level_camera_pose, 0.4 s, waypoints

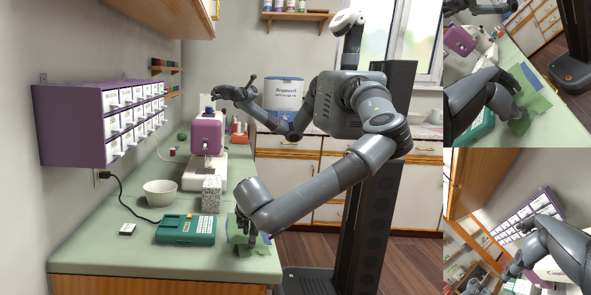R 32 92 1225, -3 14 -99, -99 -17 1, 96, tips 17 -13 122, 29 106 124, 6 107 125, -18 107 121. L 98 444 721, 0 99 12, -2 12 -99, 40, tips 17 -18 124, 26 -75 125, 6 -75 125, -13 -41 67. Camera 477, 1 25 97, 100 -4 0
R508523556497514401401483501096t500500500i500500500m500500500r500500500 L525611430500599512498512401040t500500500i500500500m500500500r500500500

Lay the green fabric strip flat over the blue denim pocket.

L524598432500599512499512401044t500501499i500498500m500499500
